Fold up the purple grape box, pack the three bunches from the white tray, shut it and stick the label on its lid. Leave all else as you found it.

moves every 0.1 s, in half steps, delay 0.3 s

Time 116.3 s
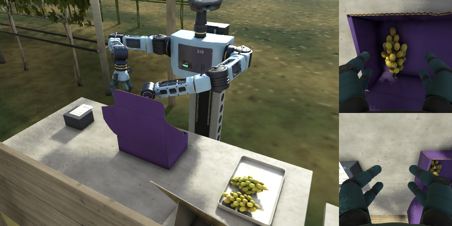C532 R438665561493599487587500451049t519467631i519533631m481533631r481467631e424618642 L471686515483598511585520452100t519560631i519444631m481443632r481557631e555619509

L649486415514456477500e603488462
L653498413512456475500e605492470
L653506413512454475500e602490480
L655512413510452475500
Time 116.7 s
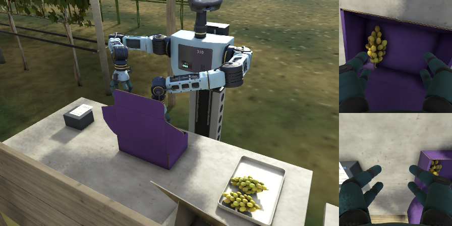C532 R438665561493599487587500451049t519467631i519533631m481533631r481467631e424618642 L488677505490598514594514470101t519559631i519442631m481441631r481559631e568612502

L655514413508450477500
R502498500 L653516411506448478500
L651518409502446480500e588502503
L649516407497442484500e584502506
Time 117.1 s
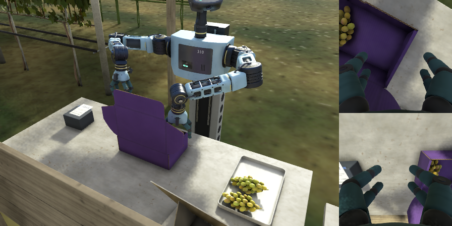C532 R438665561493599487587500451049t519467631i519533631m481533631r481467631e424618642 L513678490498598519600502497101t519559631i519442631m481441631r481559631e586611498

L646514401493440485500e581502512
L644512397489438487500e573506514
L643508392487438491500e565504515
L638506394483438493500e559504517
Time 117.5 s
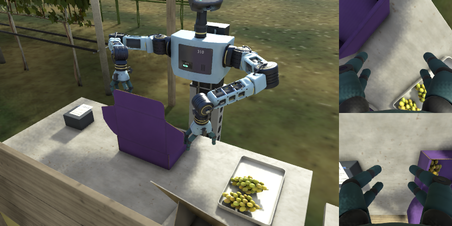C532 R438665561493599487587500451049t519467631i519533631m481533631r481467631e424618642 L537680475502598520596493528101t519559631i519442631m481441631r481559631e602611498

L630502400480442494500e547502514
L617502409480446494500
L602498424480454496500
L585498438482462497500
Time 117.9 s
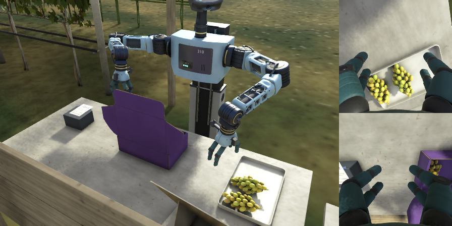C532 R438665561493599487587500451049t519467631i519533631m481533631r481467631e424618642 L560682457500599513580492560101t519559631i519442631m481441631r481559631e614612501

L557498460486476497500
hold
L510500495
hold
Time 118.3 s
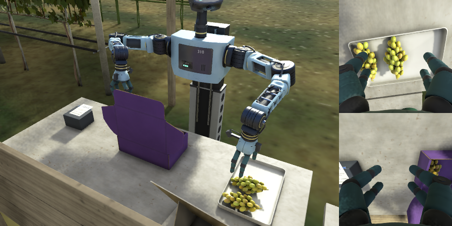C532 R438664561493599487587500451049t519467631i519533631m481533631r481467631e424618642 L576682444500600503562498579101t519559631i519442631m481441631r481559631e621612503

L500498500500500500500
L500498502
hold
L508522499500498500500t500496500i500505500m500505500r500496500
L523560492500494500500
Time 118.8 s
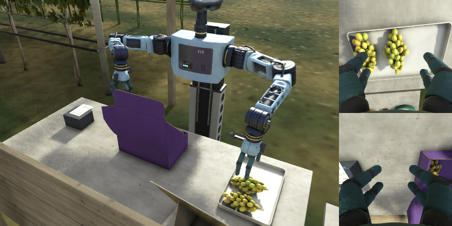C532 R438665561493599487587500451049t519467631i519533631m481533631r481467631e424618642 L579682442501600501559499581101t519559631i519442631m481441631r481559631e622613503

L531592486t500496500m500505500r500496500
L529602486500494500500t500496500i500504500m500505500r500496500e481534491
L521594492t500496500i500504500m500505500r500496500
L510578497t500496500i500505500m500505500r500496500
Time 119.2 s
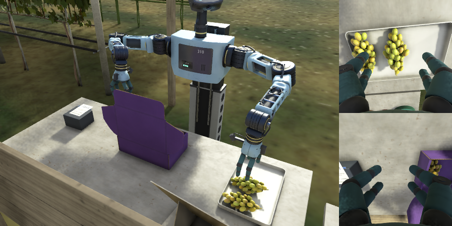C532 R438664561493599487587500451049t519467631i519533631m481533631r481467631e424618642 L580685441501600501558498581095t519556632i519445631m481444631r481556632e621614503

L506558502498498500500t500496500i500505500m500505500r500496500
Lt500496500i500505500m500505500r500496500
Lt500496500i500505500m500505500r500496500
L500502502t500496500i500505500m500505500r500496500
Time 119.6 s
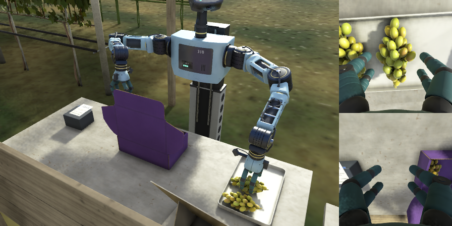C532 R438664560493599487587500451049t519467631i519533631m481533631r481467631e424618642 L584701439501600502556498583086t519551631i519449631m481450631r481552631e618620502

Lt500496500i500505500m500505500r500496500
Lt500496500i500499500m500505500r500496500
Lt500501500i500499500m500505500r500496500
Lm500505500r500496500
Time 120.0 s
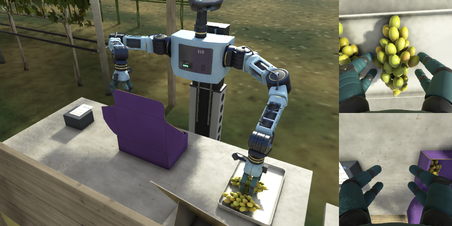C532 R438664561493599487587500451049t519467631i519533631m481533631r481467631e424618642 L584705439501600501556499583076t519546631i519454631m481455631r481547631e617622501

Lm500505500r500496500
Lm500505500r500496500
Lm500505500r500496500
Lm500505500r500496500
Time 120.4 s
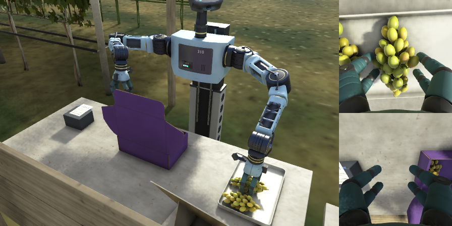C532 R438664561493599487587500451049t519467631i519533631m481533631r481467631e424618642 L584706439501600501556499583076t519546631i519454631m481461631r481543631e617622501

Lm500505500r500496500
Lm500505500r500495500
Lm500505500r500495500
Lt500501500m500505500r500495500
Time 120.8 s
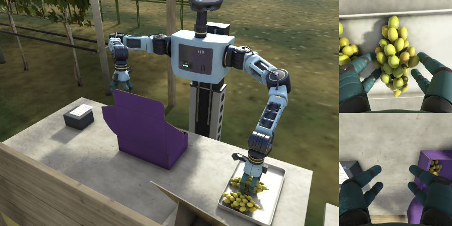C532 R438664561493599487587500451049t519467631i519533631m481533631r481467631e424618642 L584706439501600501556499583076t519547631i519454631m481465631r481539631e617622501

Lm500500499r500495500
Lm500499500r500495500
Lt500501500r500495500
Lt500498500i500504500m500504500r500496499
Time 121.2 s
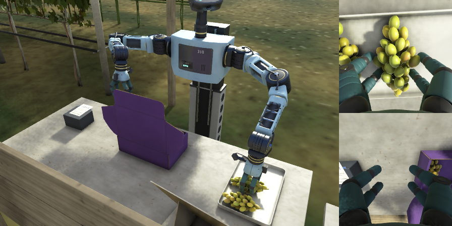C532 R438664561493599487587500451049t519467631i519533631m481533631r481467631e424618642 L584706439501600501556499583077t519547631i519454631m481468631r481534631e617622501

Lt500493500i500511500m500512498r500490498
Lt500489500i500517499m500518496r500484496
Lt500489500i500517499m500518496r500483496
Lt500491500i500514499
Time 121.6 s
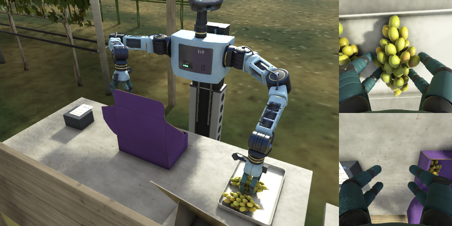C532 R438664561493599487587500451049t519467631i519533631m481533631r481467631e424618642 L584706439501600501556499583076t519547631i519455631m481468631r481530631e617622501

L500498504m500517496r500483496
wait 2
Li500513499
L500498502
hold
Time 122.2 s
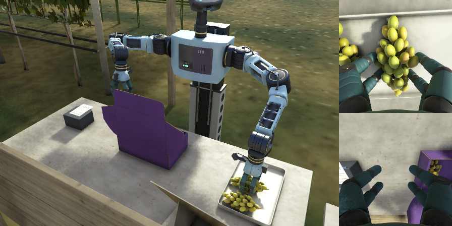C532 R438664561493599487587500451049t519467631i519533631m481533631r481467631e424618642 L584706439501600501556499583066t519542631i519460631m481471631r481528631e617622501

hold
L500464502
L500430502
L500400502m500513497
L494394506500504500500t500496500i500512499m500512497r500485496
L468400522506518494500e494460500
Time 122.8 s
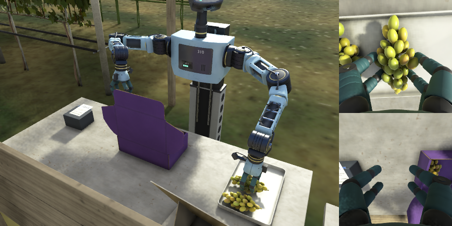C532 R438665560493599487587500451049t519467631i519533631m481533631r481467631e424618642 L584703439501600501556499583062t519540631i519461631m481474630r481528631e617621502

L437410539515536491500e469464490
L403426565521552488500e445464482
L379440583523562488500e433472479
L366454596523564488500r500484495e423476480
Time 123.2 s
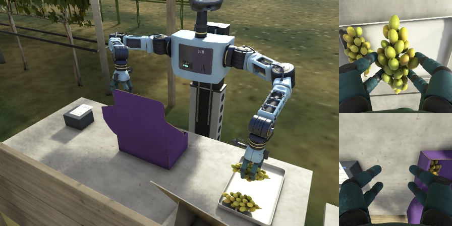C532 R438664561493599487587500451049t519467631i519533631m481533631r481467631e424618642 L581687441502600502560497580062t519540631i519462631m481474630r481528631e621615503

L364462604523564490500e417480482
L365468608521564492500r500485496e415484486
L367472612519566493500r500486496e409482489
L369474614514566495500
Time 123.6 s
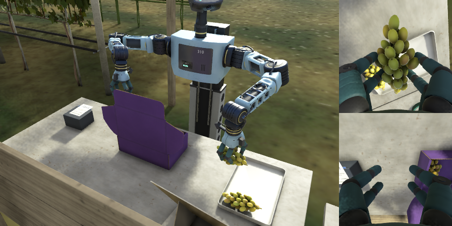C532 R438665560493599487587500451049t519467631i519533631m481533631r481467631e424618642 L562677454512599512582484555062t519540631i519462631m481474630r481527631e612610500

L369474616512566497500
L369476616508566499500m500511497r500485496
L369478616504566500500e391486512
L365482612498568502500
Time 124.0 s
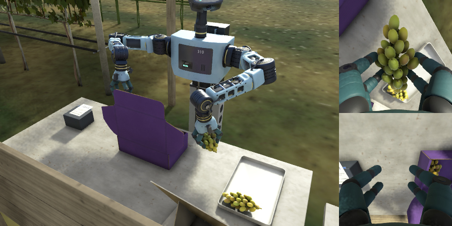C532 R438665561493599487587500451049t519467631i519533631m481533631r481467631e424618642 L540672472521597515595476519062t519540631i519462631m481474630r481527631e598607498

L364488606492570505500
L369506586485570507500
L381528561481566507500
L417554532484548505500e419520530
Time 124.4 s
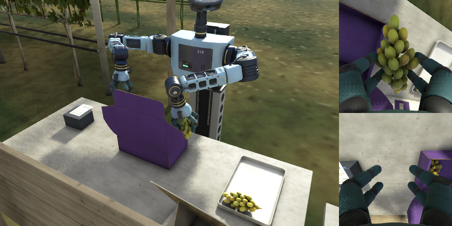C532 R438665561493599487587500451049t519467631i519533631m481533631r481467631e424618642 L521669488526596509596475486062t519540631i519462631m481474630r481527631e581604500

L455568511e450528518
L486554499
L498532496
hold
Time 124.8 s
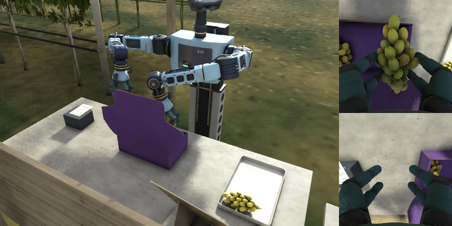C532 R438665561493599487587500451049t519467631i519533631m481533631r481467631e424618642 L499674500524596489584474453062t519540631i519462631m481474630r481527631e563606505

hold
hold
hold
L504498500m500511498
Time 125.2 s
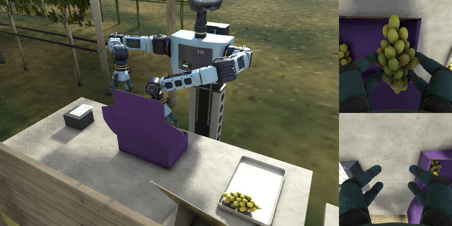C532 R438665561493599487587500451049t519467631i519533631m481533631r481467631e424618642 L498680499523597488583474451062t519540631i519462631m481474630r481527631e560609506

L502518496
L499554492
L497586490
L495602490
L497598492e477552512
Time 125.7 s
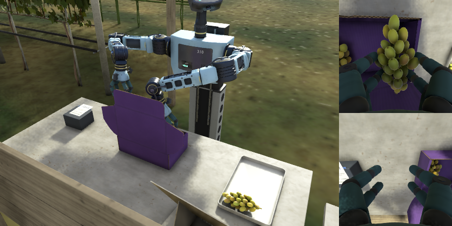C532 R438665561493599487587500451049t519467631i519533631m481533631r481467631e424618642 L498680499523597488583474451062t519540631i519462631m481474631r481527631e560609506

L500586496
L502564500500500502500
hold
L504514502
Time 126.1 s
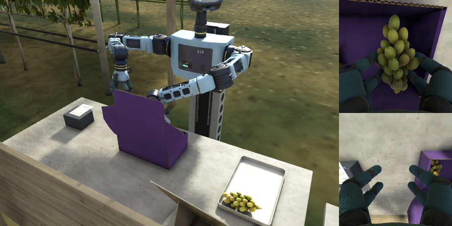C532 R438665561493599487587500451049t519467631i519533631m481533631r481467631e424618642 L497695497523597489583474451062t519540631i519462631m481474631r481527631e557618507

hold
hold
hold
hold
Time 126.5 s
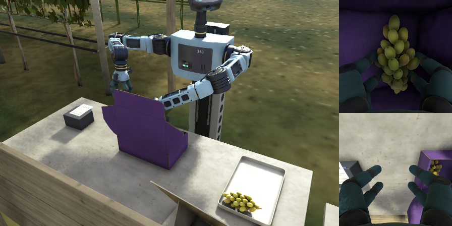C532 R438665561493599487587500451049t519467631i519533631m481533631r481467631e424618642 L497704497523597489584474451062t519540631i519462631m481474631r481527631e556622508

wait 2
L504498500
Lm501511497r501485496
Lm501511497r501485496
Lm501511497r501485496
hold
Lr501486496
Lt500497500i501509499m501508498r501489497
L500494502t500499500i500503500m500503500r500496500
L498492504500500502500t500501500i500499500m500499500r500501500
L496488506502500504500t500503500i500497500m500497500r500503500
L496482506t500505500i500495500m500495500r500505500
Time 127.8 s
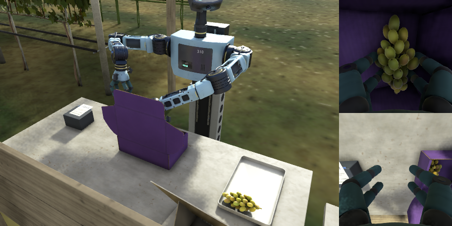C532 R438665561493599487587500451049t519467631i519533631m481533631r481467631e424618642 L497704497523597488584475451062t519540631i519462631m481474631r481527631e556622508

L493454508504500504500t500518499i500484499m500473499r500526499
L491424511504500506500t500523499i500480500m500462498r500529500
L489400515503500508500t500516499i500486499m500473499e511446493
L495392514505496508500t500502499m500488499
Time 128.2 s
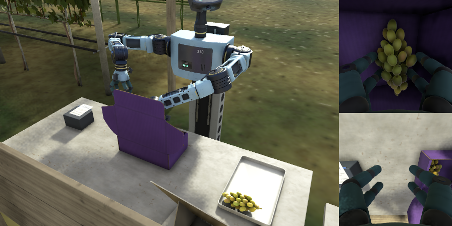C532 R438665561493599487587500451049t519467631i519533631m481533631r481467631e424618642 L496702498521597489584476451071t519545631i519458632m481469631r481532631e556621508

L524400498510482507500t500496500m500499500
L564418477512466505500i500499500
L606444452514452501500
L633470436512446497500e615486463
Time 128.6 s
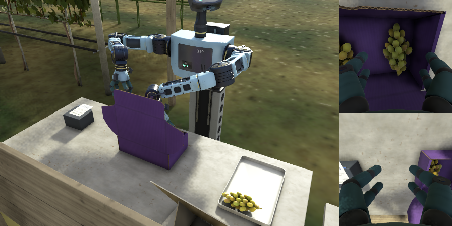C532 R438665561493599487587500451049t519467631i519533631m481533631r481467631e424618642 L494686500517598492585481452103t519561631i519442631m481440631r481558631e559614507

L646490425513442493500m500501500e619494471
L649504419509440491500e614500481
L645514411505438492500e609506488
L640520402500434496500e599512493
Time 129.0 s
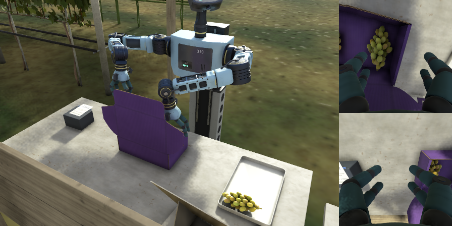C532 R438665561493599487587500451049t519467631i519533631m481533631r481467631e424618642 L510677492516599503595485474102t519559631i519441631m481440631r481559631e574609501

L629522391494432500500e586516499
L619520381488430503500e574512504
L606518372481432509500
L595514363473432512500
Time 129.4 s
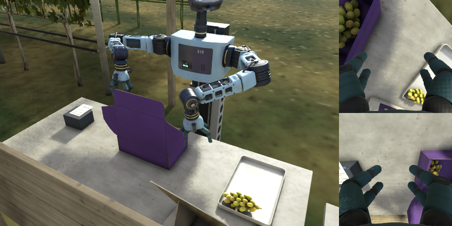C532 R438665561493599487587500451049t519467631i519533631m481533631r481467631e424618642 L534679477516598511598483509102t519559631i519441631m481441631r481559631e593609498

L585510358469434516500
L579504358465438515500
L572500365463444515500
L565500379465450515500e508504501
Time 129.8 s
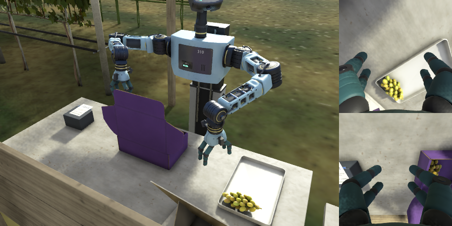C532 R438665561493599487587500451049t519467631i519533631m481533631r481467631e424618642 L550682455507600506587491548102t519559631i519441631m481441631r481559631e605611498

L554498396467458514500e506504502
L547496415471466512500
L530496444479478506500
hold
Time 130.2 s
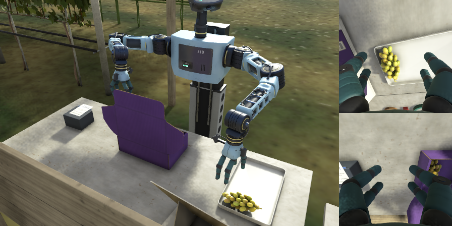C532 R438664560493599487587500451049t519467631i519533631m481533631r481467631e424618642 L562683433499599489568509573102t519559631i519441631m481441631r481559631e608613499

hold
hold
hold
L500498502
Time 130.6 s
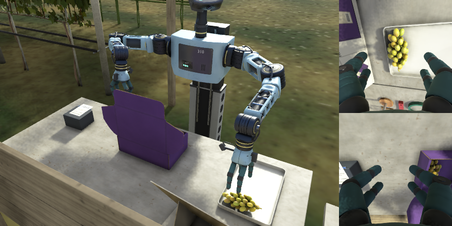C532 R438664561493599487587500451049t519467631i519533631m481533631r481467631e424618642 L567682423497598478557520580102t519559631i519441631m481441631r481559631e609614499

hold
L498498502
hold
hold
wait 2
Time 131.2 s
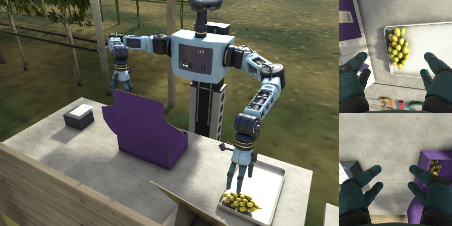C532 R438664561493599487587500451049t519467631i519533631m481533631r481467631e424618642 L566682423497597478557520579102t519559631i519441631m481441631r481559631e609614499

L509540491500496502500t500494500i500505500m500506500r500495500
L517580481500492504500
L520604477500490504500t500494500i500505500
L518600479500492502500t500494500i500505500m500505500r500496500
L511586487t500494500i500505500m500506500r500496500
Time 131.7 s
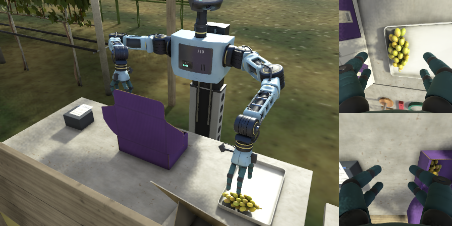C532 R438664561493599487587500451049t519467631i519533631m481533631r481467631e424618642 L567685422497597478556520580097t519556631i519443631m481444631r481557631e608615499

L507570492498498500500t500494500i500505500r500496500
L502546498t500494500i500505500m500506500r500495500
Lt500494500i500505500m500506500r500495500
Lt500494500i500505500m500506500r500495500
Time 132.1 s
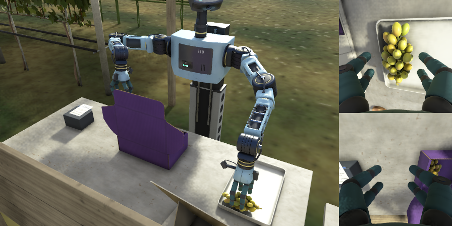C532 R438665560493599487587500451049t519467631i519533631m481533631r481467631e424618642 L569702419497598478553520583084t519549631i519449631m481450631r481552631e602624498

Lt500494500i500505500m500506500r500495500
Lt500494500i500505500m500505500r500495500
Lt500494500i500505500m500505500r500495500
Lt500495500i500505500m500505500r500495500
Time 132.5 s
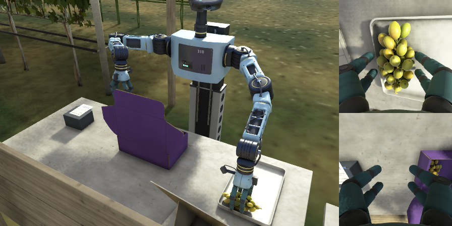C532 R438664561493599487587500451049t519467631i519533631m481533631r481467631e424618642 L569706418497597477552521582071t519541631i519454631m481456631r481547631e599628498

Lt500500501i500505500m500501500r500495500
Lt500501500i500505500r500495500
Li500505500r500495500
Li500505500r500495500
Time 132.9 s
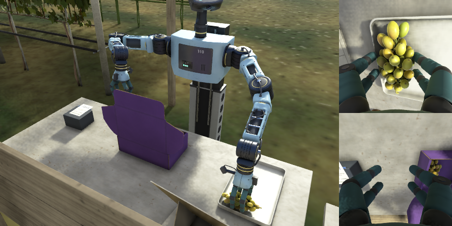C532 R438665561493599487587500451049t519467631i519533631m481533631r481467631e424618642 L569706418497597477553521582060t519536631i519460631m481460631r481541631e599628498

Li500505500r500495500
Li500501500r500499500
Lt500495500i500506499m500507500r500494499
Lt500491499i500513498m500514499r500487498
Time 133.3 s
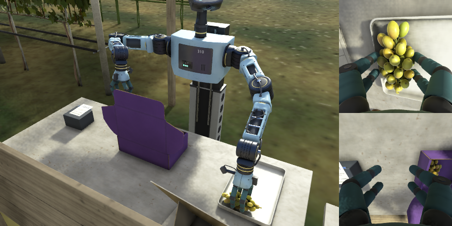C532 R438665561493599487587500451049t519467631i519533631m481533631r481467631e424618642 L569706418497597477553521582056t519537631i519464631m481460631r481536631e599628498

Lt500488499i500518497m500519498r500482497
hold
Lr500483497
hold
hold
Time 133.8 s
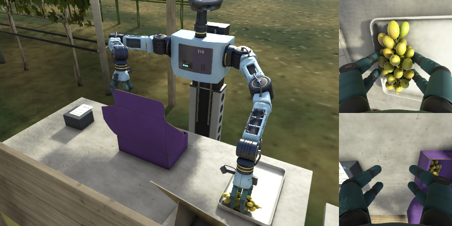C532 R438665561493599487587500451049t519467631i519533631m481533631r481467631e424618642 L569706418497597477553521582051t519534631i519467631m481463631r481534631e599628498

L500464502r500483497
L500430502e516460495
L500402500e522446498
L499394508502502500500e522446498
L485400533510516497500e518452499
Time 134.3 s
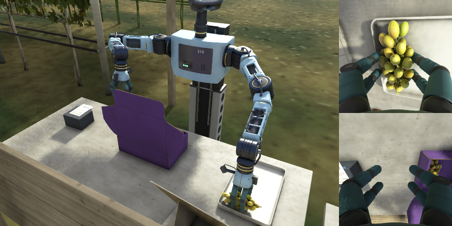C532 R438665560493599487587500451049t519467631i519533631m481533631r481467631e424618642 L569704418497597477553521582048t519532631i519468631m481464631r481534631e600628498

L467412564519532491500e516454503
L446432600529548488500e510462503
L432448625535556487500e498466500
L423464639537558487500
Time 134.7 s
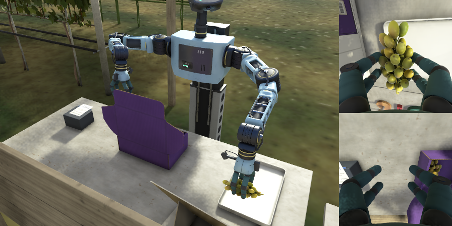C532 R438664561493599487587500451049t519467631i519533631m481533631r481467631e424618642 L568687420496598480556519581048t519532631i519468631m481464631r481534631e604618498

L419472644537560487500
L417478646535560487500
L415480646533562488500e460486495
L409480644529562492500e452488494
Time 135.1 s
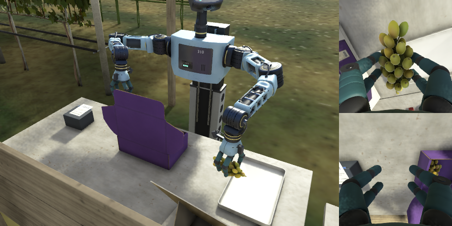C532 R438664561493599487587500451049t519467631i519533631m481533631r481467631e424618642 L557679440501600498579501561048t519532631i519468631m481464631r481534631e607612499

L405480641525562494500e444488496
L400478635520560498500e436488497
L392478630514560501500
L384476622510556505500
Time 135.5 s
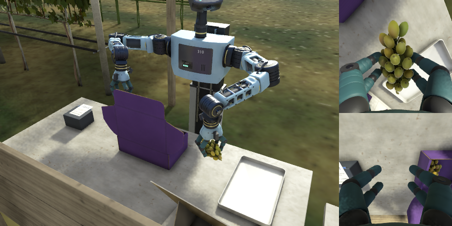C532 R438665561493599487587500451049t519467631i519533631m481533631r481467631e424618642 L543676464509599513595487529048t519532631i519468631m481464631r481534631e602609498

L377474617505554508500
L371474609501552514500e405490513
L366476602497550518500e402492519
L362480596494548522500e398492526
